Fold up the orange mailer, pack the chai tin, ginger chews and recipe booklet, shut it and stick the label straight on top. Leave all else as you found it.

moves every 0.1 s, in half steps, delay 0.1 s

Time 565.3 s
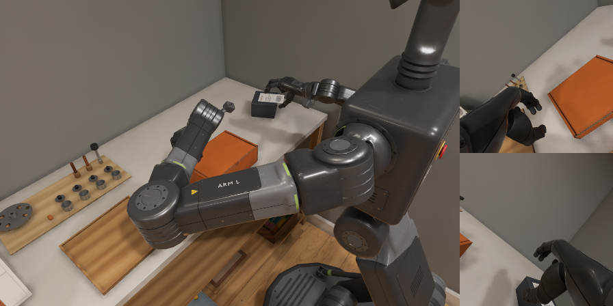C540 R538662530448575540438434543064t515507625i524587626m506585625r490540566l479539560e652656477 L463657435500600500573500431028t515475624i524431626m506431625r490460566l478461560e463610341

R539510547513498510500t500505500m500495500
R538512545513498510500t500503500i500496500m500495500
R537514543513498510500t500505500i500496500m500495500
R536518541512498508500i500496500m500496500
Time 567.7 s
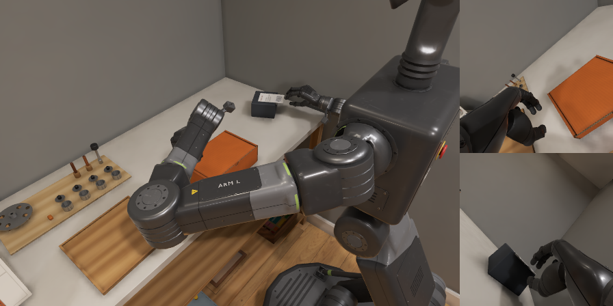C540 R558687564430550551448415512022t515528625i524565625m506565625r490540566l479539560e647657480 L463657435500600500573500431028t515475624i524431626m506431625r490460566l478461560e463610341

R468498517
R471498514
R474496511
R478496509
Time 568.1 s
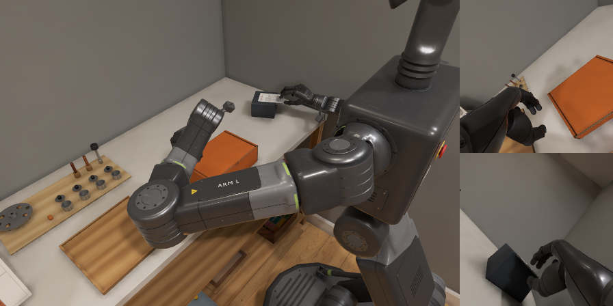C540 R551686567429550550448415511022t515528625i524565625m506565625r490540566l479539560e641657484 L463657435500600500573500431028t515475624i524431626m506431625r490460566l478461560e463610341

R485498506
hold
hold
Rt500504500i500497500m500497500
Rt500506500i500495500m500495500
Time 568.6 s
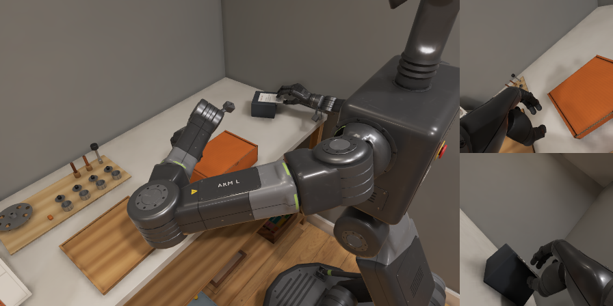C540 R549687568429550550448415511020t515529625i524564625m506565625r490540566l479539560e639657485 L463657435500600500573500431028t515475624i524431626m506431625r490460566l478461560e463610341

Rt500506500i500495500m500495500
Rt500505500i500494500m500495500
Rt500505500i500494500m500495500
Rt500505500i500494500m500495500
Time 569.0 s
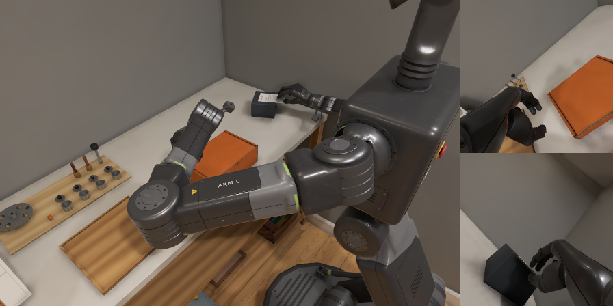C540 R549687568429550550448415511006t515536625i524557626m506558625r490540566l479539560e639657485 L463657435500600500573500431028t515475624i524431626m506431625r490460566l478461560e463610341

Rt500505500i500497500m500495500
Rt500506499i499499499m500495500
Rt500505498i499495498m500499499
Rt501510496i498491497m500496497r500500498l500500498
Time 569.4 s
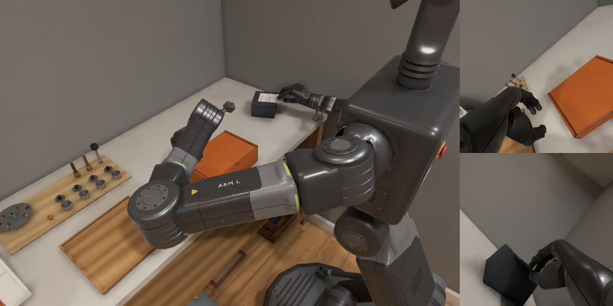C540 R550686568429550550448415511001t515540625i524557626m506554626r490540566l479539560e639657485 L463657435500600500573500431028t515475624i524431626m506431625r490460566l478461560e463610341

Rt502515494i498488496m499493496r500500497l501500497
Rt502516494i497488496m499492496r500500497
Rr500500497l501501497
Rr500500497
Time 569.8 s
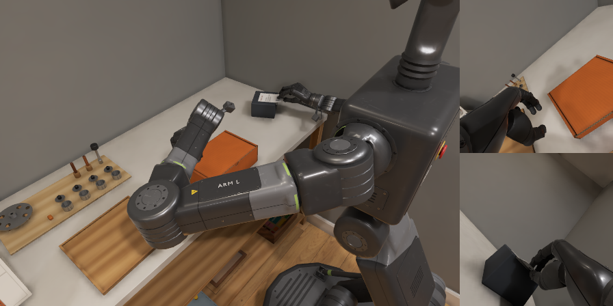C540 R549686568429549550449415511000t515542624i524555626m506553625r490540563l479539557e639657485 L463657435500600500573500431028t515475624i524431626m506431625r490460566l478461560e463610341

Rr500500497l500500498
Rr500500497l500500498
hold
R501500497t501514495r500501497l500501498 L501500502500502500500
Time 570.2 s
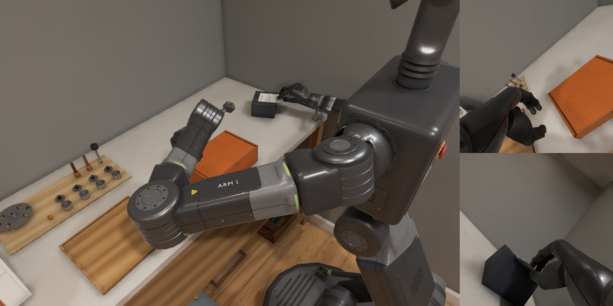C540 R549686568429549550449415511000t515542624i524555626m506553625r490540559l479540554e639657485 L463657435500600500573500431028t515475624i524431626m506431625r490460566l478461560e463610341

R501490497 L500502515500516500500
R501478497 L500506530500530500500
R502468499r500501499l500501499 L500508537500538500500
R504460498t502511496i499492497m500494497 L500510537500538500500
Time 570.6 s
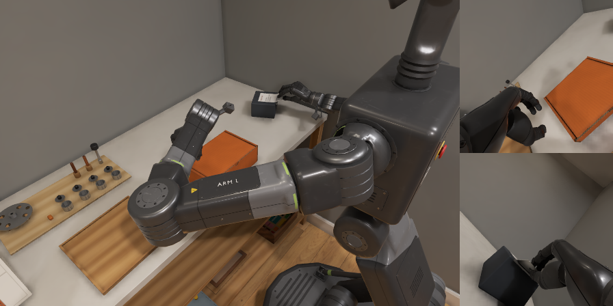C540 R549682568429550550448415511000t514542624i523553626m506553624r490541557l478541552e641656485 L462658441500600500559500419028t515475624i524431626m506431625r490460566l478461560e463611343

R503452497t502512495r499501499l500501499 L502508536503538501500
R501444497t501508497i499494498m500495498r499501499 L502508536503538501500
R501440497 L500508537502540499500
R499440498i498495498m499495497r500501499 L498508538500538500500
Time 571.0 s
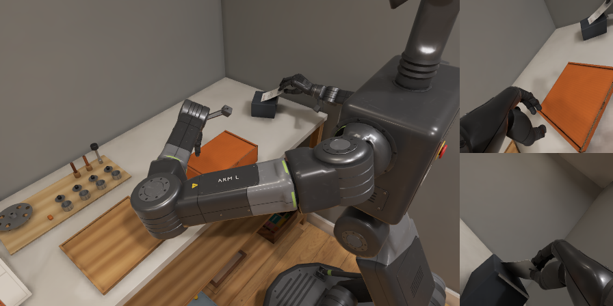C540 R550672568429550550448415511000t515542624i524553625m506553625r490542556l478542551e646652486 L463661449500600500534500406028t515475624i524431626m506431625r490460566l478461560e463611348

R499440498t501509497 L498510538500538500500
R495442493500500500500 L500510537503538501500
R474448463491510495500 L500508537503540501500
R449454428485518489500 L500508537500540500500
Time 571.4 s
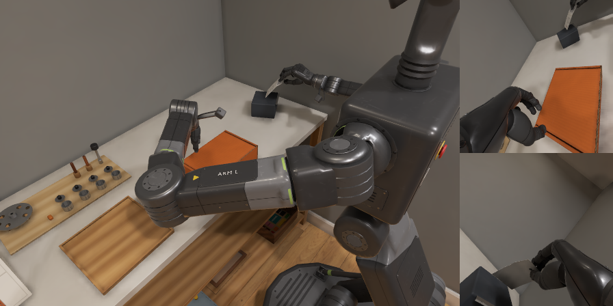C540 R548661566431552551447416515000t514542624i524553625m506553624r490543556l478542551e651648488 L462663458500600500507500400028t515475624i524431626m506431625r490460566l478461560e463613355

R433460406482524488500t502510496 L500508537500538500500
R433464406483524490500t502511496i499493498m500494497e471536482 L498508533503536501500e508504546
R433468406485524489500t502513495i498492497m500493496e452540483 L500506522503524501500
R436470407487522490500m500492496
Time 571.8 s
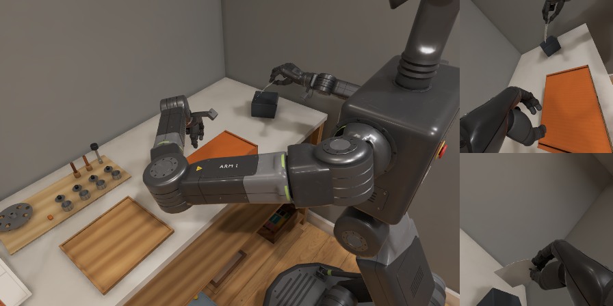C540 R534654547445564554445424534000t515542624i524553626m506553624r490543556l478542551e646655484 L462665465500600501483501402028t515475624i524431626m506431625r490460566l478461560e465614364

R434476404490520491500t502514495
R436480403493520494500
R439486404497518497500e401554448
R440492401498516501500t502511496i499494498m499494497e405548437
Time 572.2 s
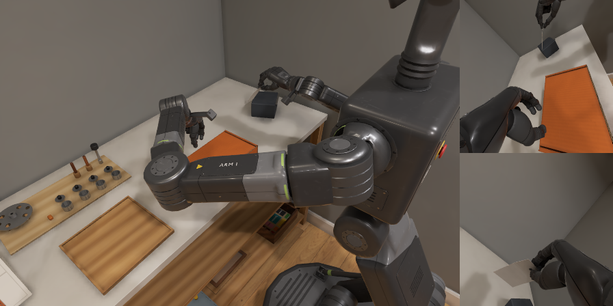C540 R521651527456569557447428546000t515542624i523553626m507553624r490543556l478542551e627667475 L462665465500600501482501402028t515475624i524431626m506431625r490460566l478461560e465614364

R443500403503514503500t502513495i498493497m499493496
R444506402507510506500t501508497i499495498m499495497e426536416
R446512401510508509500e450520441
R448518400513508512500e465506473
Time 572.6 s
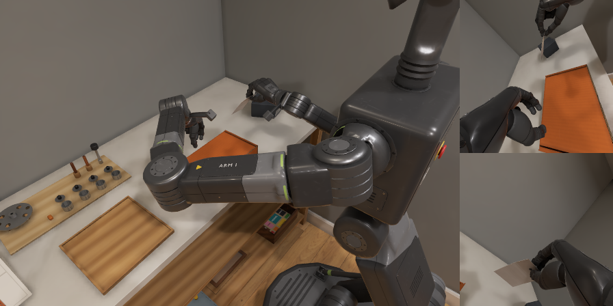C540 R509652507458565563454425547000t514542624i524553626m506553624r490543556l478542551e612674460 L462665465500600501482501402028t515475624i524431626m506431625r490460566l478461560e465614364

R449524402517506515500t502510497e470498495
R451528403518504517500t502511496i498494497m500494497e468496500
R454530404519502520500t502513495i498493497m500493497e463500485
R454532404523502523500t502513495i498492497m500492496e459504463
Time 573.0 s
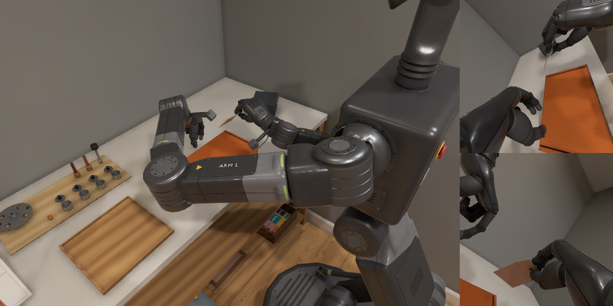C540 R498657487454551573466414538000t515542624i524553625m506553625r490543556l478542551e605674457 L462665465500600501482501402028t515475624i524431626m506431625r490460566l478461560e465614364

R453538401523500523500t502510496i499493497m499493496e454504452
R457534405521498524500t501509497i499494498m499494497e451500455
R474520442513498516500e468498474
Rt502511496e486498493
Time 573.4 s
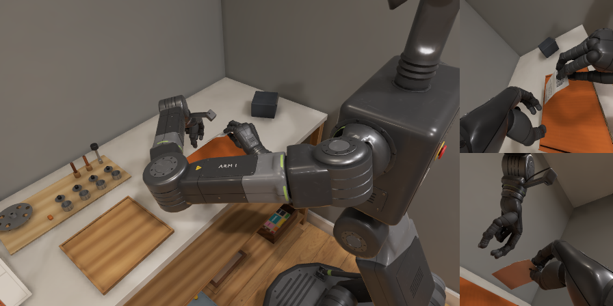C540 R489663469447532579480405525000t515542624i524553625m506553624r490543555l478542551e596674449 L462665464500600501483501402028t515475624i524431626m506431625r490460566l478461560e465614364

R503498501500500500500t502513495i498493497m499493496
R506498504t501508497i498495498m500494497
hold
hold
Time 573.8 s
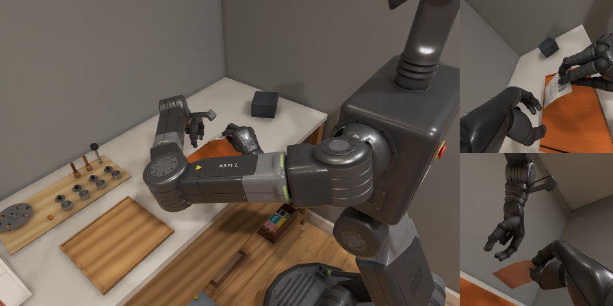C540 R489663469447532579480405525000t515542624i524553625m507553624r490543555l478542551e596674449 L462665465500600501482501402028t515475624i524431626m506431625r490460566l478461560e465614364

R503498501
R503498503
hold
hold
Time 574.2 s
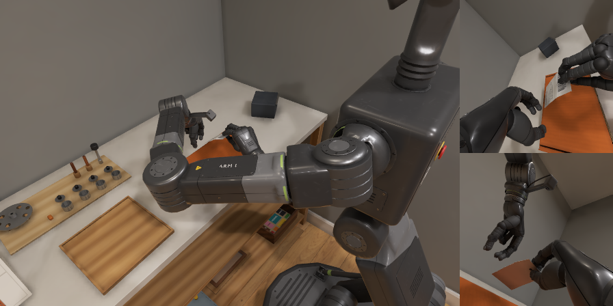C540 R489663469447532579480405525000t515542624i523553625m507553624r490543555l478542551e596674449 L462665465500600501483501402028t515475624i524431626m506431625r490460566l478461560e465614364

hold
R500516500508506494500
R498532501515512489500
R498536501515512489500
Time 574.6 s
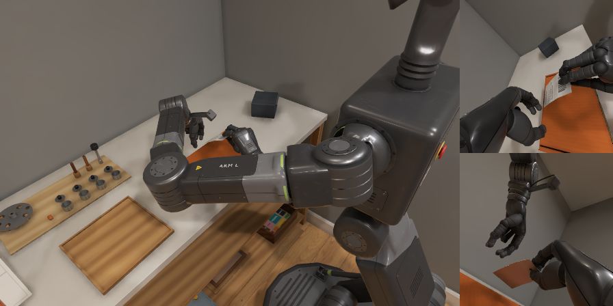C540 R489665469450530581478405522000t515542624i523553625m507553624r490543555l478542551e595674449 L462665465500600501483501402028t515475624i524431626m506431625r490460566l478461560e465614364

R500530500508508492500t501507498i499496499m499496498
R503516501503504497500t500502499i500499499m500499499
R503502501t500499500i500501500m500501500
R503494501t500499500m500501500
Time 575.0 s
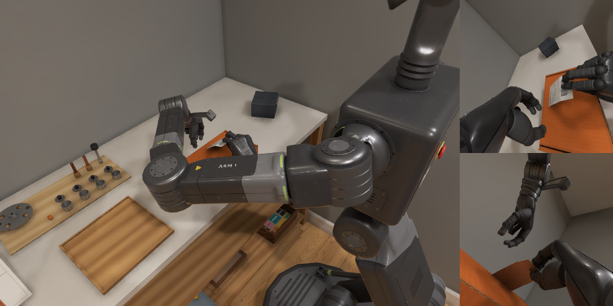C540 R489671470456528585474405518000t514541624i524553625m507554624r490543555l478542551e593673447 L462665465500600501483501402028t515475624i524431626m506431625r490460566l478461560e465614364

R501492502
R501494502t500499500i500501500m500501500
R501494502t500497500i500502500m500502500
R502492499t500491500i500508500m500507500r500498502l500499502
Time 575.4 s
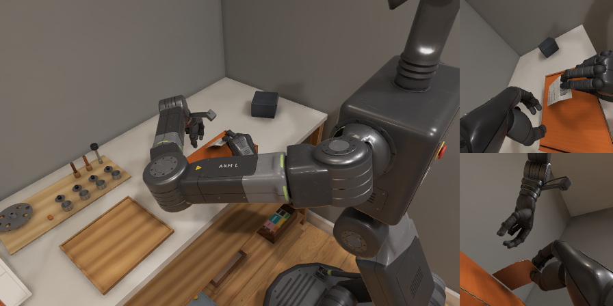C540 R488670470456528585474405518001t514539624i523555625m507555624r490543555l478542551e593673447 L462665465500600501482501402028t515475624i524431626m506431625r490460566l478461560e465614364

R503492501t501495500i500503500m500503500r500499504l501498503
R503494501t501490500i500507500m500506501r500499503l500499502
R501494502t501491500i500505500m500505501r500499506l501498503
Rt500491500l501498503
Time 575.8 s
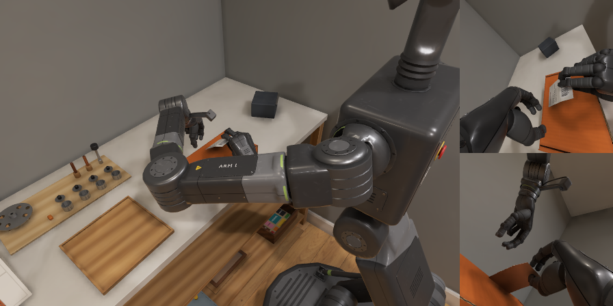C540 R488669470456528585474405518019t515529624i523562625m507562625r490541560l478540554e592673447 L462665465500600501483501402028t515475624i524431626m506431625r490460566l478461560e465614364

Rr500500504l501498503
Rr500500502l500500502
Rt500500501r500500502l500500502
R504500500t500502501r500500502 L507498506
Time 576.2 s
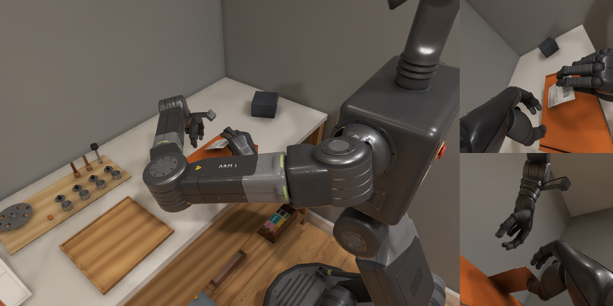C540 R488668470456528585474405518025t515524624i523564626m507564625r490540565l479539558e592673447 L462665465500600501483501402028t515475624i524431626m506431625r490460566l478461560e465614364

R508506499495500493500l500500502 L530506531
R512512497488502487500t500503500 L555516560
R512516497488502486500t500503500 L568524571498502501500
R509520496488502487500t500503500 L563528565
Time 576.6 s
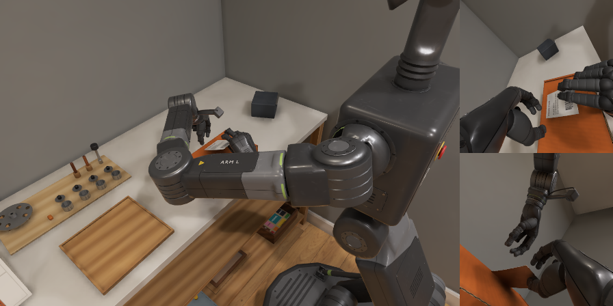C540 R490671470459536584468408524022t515527625i523564626m507564625r490540566l478538559e594674445 L471668475500600501482501402029t515475624i524431626m506431625r490460566l478461560e468616374

R507522495492500490500e505502496 L545536542
R506520493494500492500t500502500e502500504 L524542516
R505512496496500495500e500498506 L510540502
L506532498
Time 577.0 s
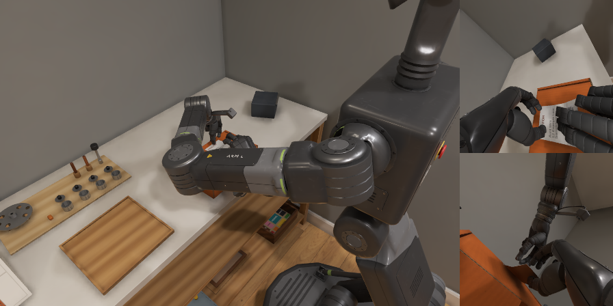C540 R491676469461543582463412528020t515529625i523564626m507564625r490540566l478538559e595674445 L477677480500600500482500402029t515475624i524431626m506431625r490460566l478461560e471620380

Rt499500499 L503524497
L504522498
L502520499
L502518499
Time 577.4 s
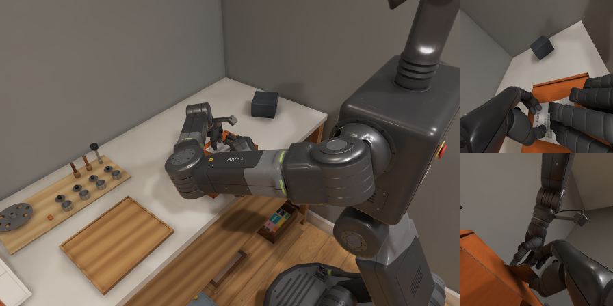C540 R491676469461543582463412529019t515530624i523564626m507564625r490540566l478538559e595674445 L477682480500600500482500402028t515475624i524431626m506431625r490460566l478461560e472623380

L502510499
hold
hold
Li499499500
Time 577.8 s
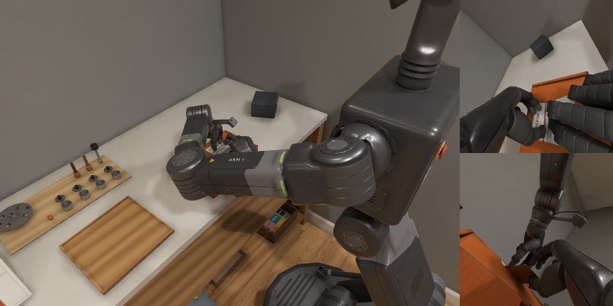C540 R491676469461543582463412529020t515529624i523564626m507564625r490540566l478538559e595674445 L477682480500600501482501402028t515475624i524432625m506432625r490460566l478461560e472623380

R500498500t500500501 Lm500499501
hold
R500498500
Rt501500500
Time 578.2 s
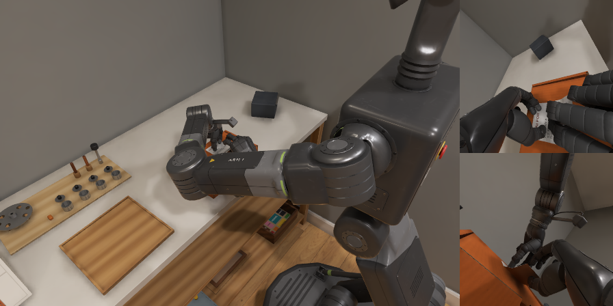C540 R490676469461543582463412529020t514529625i523564626m507564625r490540566l478538559e595674445 L477682480500600501482501402028t515475624i523431625m506432625r490460566l478461560e472623380

hold
Li501499500
hold
L501510497
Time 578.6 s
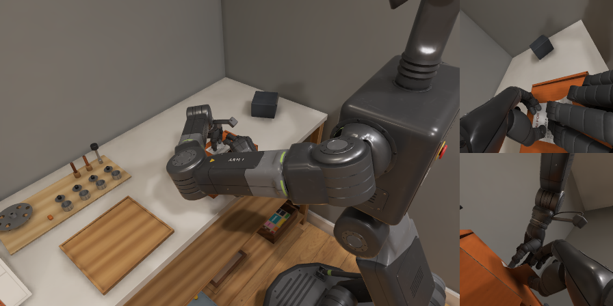C540 R490676469461543582463412529020t515529625i523564626m507564625r490540566l478538559e595674445 L477682480500600501482501402029t515475624i524431625m506432625r490460566l478461560e472623380

Li500500501
L501512497m500498502
hold
hold
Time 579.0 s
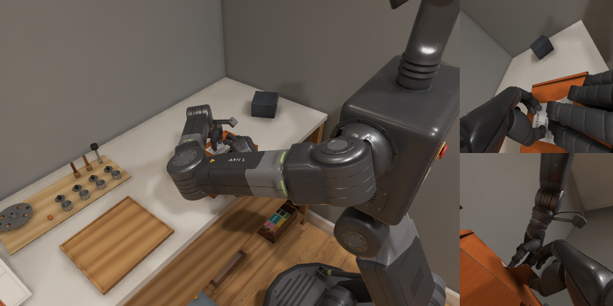C540 R491676469461543582463412529020t515529625i523564626m507564625r490540566l478538559e595674445 L477682480500600502482501402028t515476624i524432626m506433625r490460566l478461560e472623380

Rt501500499 L501514497497500499500m500497501
Li500499500
Lt500499500m500496501
Rt502500500
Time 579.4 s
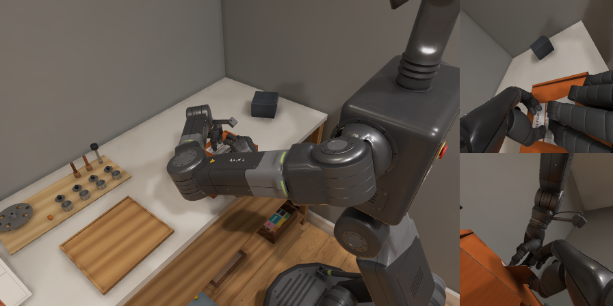C540 R491676469461543582463412529021t515528624i523564626m507564625r490540566l478538559e595674445 L477682480500600502482502402028t515476624i524432626m506432625r490460566l478461560e472623380

Lt500498500
Rt502501500
Lm500496502
Li500499500
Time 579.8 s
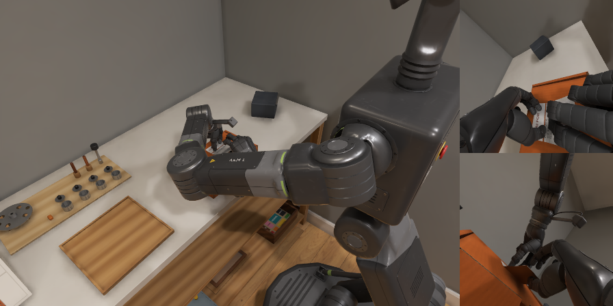C540 R491676469461543582463412529021t515528624i523564626m507564625r490540566l478538559e595674445 L477682480500600501482501402028t515475624i524431626m506432625r490460566l478461560e472623380

hold
R503500497 Lm500495502
R510500492
R516498487
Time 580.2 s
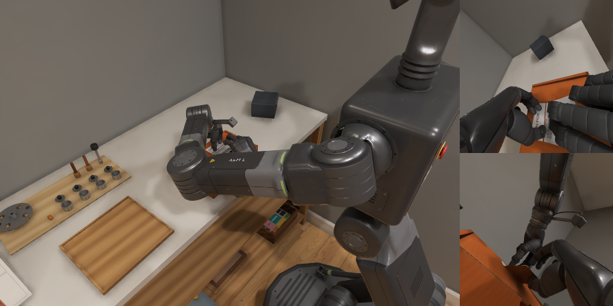C540 R491676468462543582463412529022t517527624i523564626m507564625r490540566l478538559e595674445 L477682480500600501482501402028t515475624i524431625m506432625r490460566l478461560e472623380

R521496483t499503500
R528498480
R533500480t499501500 L503512497
R542498476t499500500 Lm500495502
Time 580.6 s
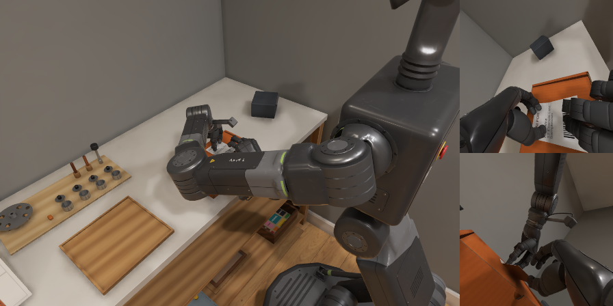C540 R497676464461543582463412529019t516530624i523564626m507564625r490540566l478538559e600676444 L477682480500600501482501402029t515475624i524431626m506431625r490460566l478461560e472623380

R541494479 L501514497
R525496487 Li500501500
hold
hold
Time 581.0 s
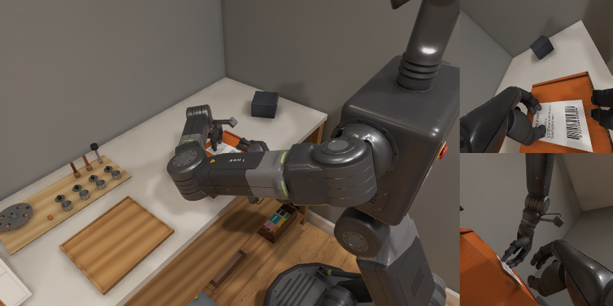C540 R502675461461543582463412529019t515530624i523564626m507564625r490540566l478538559e605677442 L477682480500600501482501402029t515475624i524431626m506431625r490460566l478461560e472623380

hold
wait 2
R500500504
Lm501496502
Li500501499
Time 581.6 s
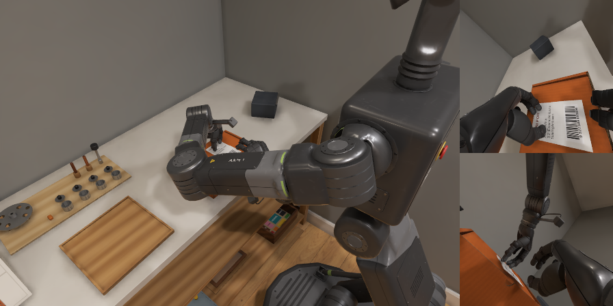C540 R502675461461543582463412529019t515530624i523564626m507564625r490540566l478538559e604676443 L477682480500600501482501402029t515475624i524431626m506431625r490460566l478461560e472623380

R499500503
hold
L507514495i500500501
L514512488t500500501
L523512482
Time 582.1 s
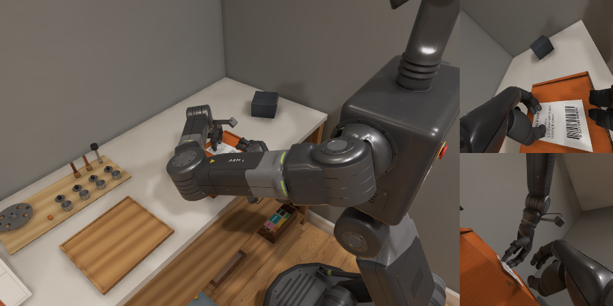C540 R502675461461543582463412529019t515530624i523564626m507564625r490540566l478538559e604676443 L478682480500600502482502402027t514474624i524432626m506430625r490460566l478461560e472623379

L525512477
L529514475t503503500m500498501
L529514475
L529512475t505506501m500501500
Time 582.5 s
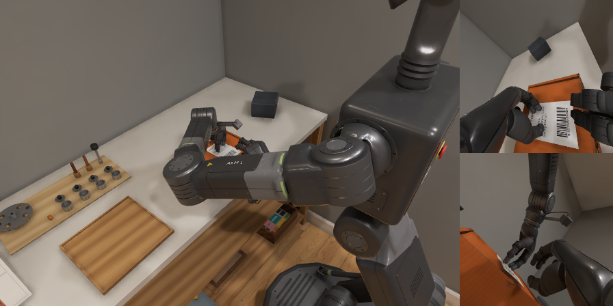C540 R501675461461543582463412529019t515530624i523564626m507564625r490540566l478538559e604676443 L482682476500600502482502402026t513471624i524432626m506428626r490460566l478461560e471623376

L529512475t505506501
L527512476t503505501m500502500
L525510477
L525510477
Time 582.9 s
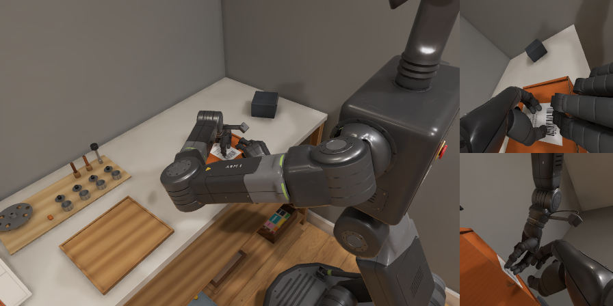C540 R502675461461543582463412529019t515530624i523564626m507564625r490540566l478538559e604676443 L487683472500600502482502402030t516476625i524432626m506430626r490460566l478461560e470624372

L527510476t500501500m501501500
L524510479
Lt500501500
hold
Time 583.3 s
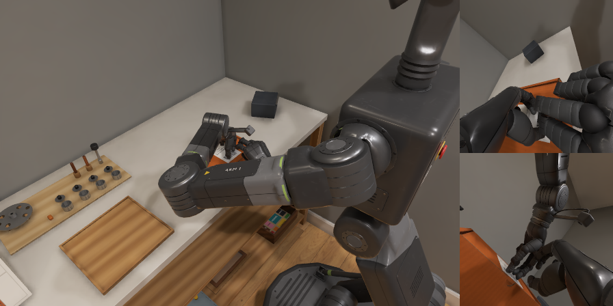C540 R502675461461543582463412529019t515530624i523564626m507564625r490540566l478538559e604676443 L490683469500600501482501402029t515475624i524432626m507431625r490460566l478461560e469625370

Lm500500501
Li500499500
R507496506500498500500t500497500i500502500m500502500 L504502494
R518488518499494503500 L504482494t500501500
R527482530497492503500t500496500i500504500m500504500 L499462492t500501500i500498500m500498501
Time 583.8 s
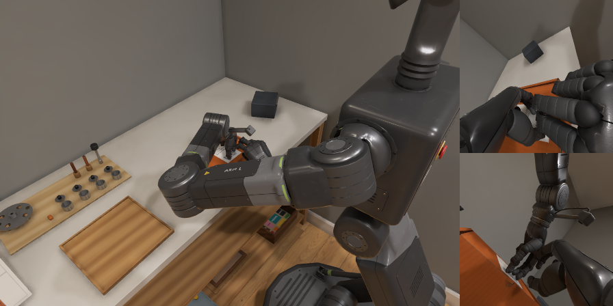C540 R503675463460543581463412528023t515528624i524566626m507565625r490540566l478538559e607677445 L491682468500600501482501402030t516477625i524431626m507431626r490460566l478461560e469624369

R532478536495490504500 L492450486t499500500m500498500
R534476536495490504500t500497500i500503500m500504500 L485452474t499503500i500496500m500496499
R533476534495490504500t500497500i500502500 L479458465
R532478535495490504500t500496500i500503500m500503500 L474464459m500497500
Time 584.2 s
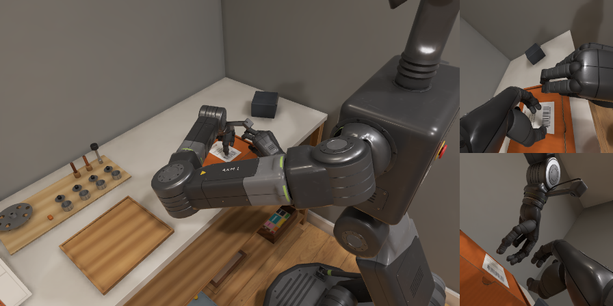C540 R509670470453545576463412529030t515524624i524569626m507570625r490540566l478538559e616676452 L487672463500600501482501402036t515479625i524427626m507428625r490460566l478461560e466620364

R532478535497490503500i500503500m500503500 L474470457t500503500i500497500m500497500
R532476536497490503500t500497500i500503500m499503500e544484549 L474472457t500503500i500497500m500497500
R532476535495488504500t500497500i500503500m499503500 L476472458t500504500i500496500m500496500
R532478535495490504500t500496500i500503500m500503500 L476472458
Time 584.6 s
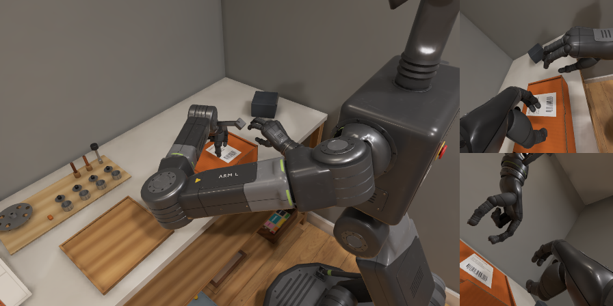C540 R515666477446546570463412529038t515521624i524573626m506573626r490540566l478538559e626673462 L482667454500600501482501402043t515482624i524424626m507424625r490460566l478461560e464616354

R533478534495490504500i500503500m500503500 L474470459t500505500i500496500m500496500e493476457
R533478534497490503500t500497500i500503500m500503500 L474470457t500503500
R532476536497490503500t500497500i500503500m500503500 L474472457t500505500i500495500m500495500
R530478535495490504500t500497500i500503500m500503500 L474472459t500503500i500497500m499497500
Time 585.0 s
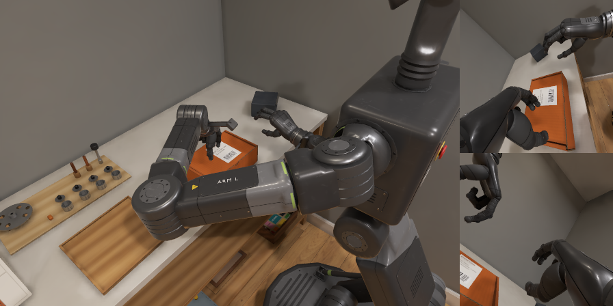C540 R521661484440546565463412528045t515517624i524577626m506577626r490540566l478538559e635667470 L476661445500600501482501402052t515487625i524419626m507419625r490460566l478461560e463612345

R532478536495490504500t500497500i500503500m500503500 L474472459t500505500i500495500m499495500
R527480530497490503500 L478476463
R515488515 L487486479
hold
